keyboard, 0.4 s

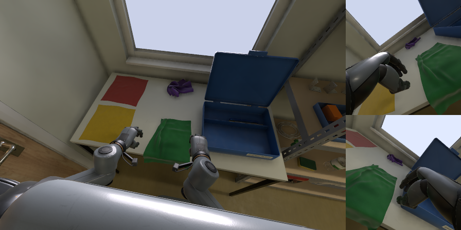R 89 639 257, -4 96 27, 16 -26 95, 23, tips 17 27 124, 25 66 125, 6 66 125, -14 66 121. L -167 651 298, 13 96 24, -16 26 -95, 22, tips 17 -27 123, 25 -66 125, 6 -66 124, -14 -66 121. Base. Head 10 56. Camera 1557, 0 83 56, 100 0 0

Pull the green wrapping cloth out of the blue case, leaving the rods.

R> w13 x1 L> d5 w12 e1 l1
